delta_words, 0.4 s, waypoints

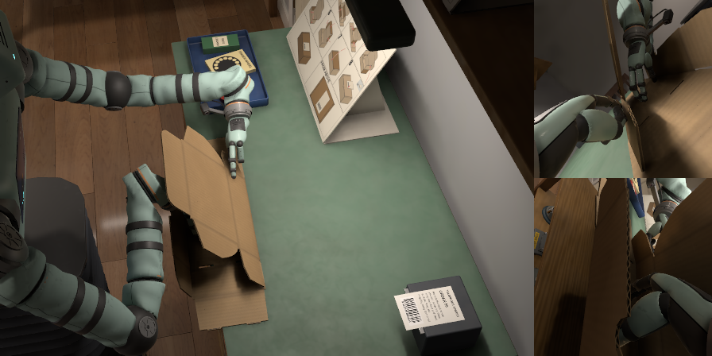R -146 1279 1005, 35 91 -23, 59 -2 80, 74, tips 10 0 106, 15 87 105, 4 85 106. L -81 1272 1150, 5 86 -50, -10 50 86, 0, tips 27 -66 79, 24 -94 101, 5 -34 54. Base. Camera 2095, -1 75 66, 100 1 0

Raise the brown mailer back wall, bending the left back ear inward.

R right 2 down 8 near 2 tipnear 1 tipleft 1 close 7t502505501i502491503m500500500 L right 43 down 4 away 21 tipaway 5 ccw 1t502501501i501503501m500500500 B500500500
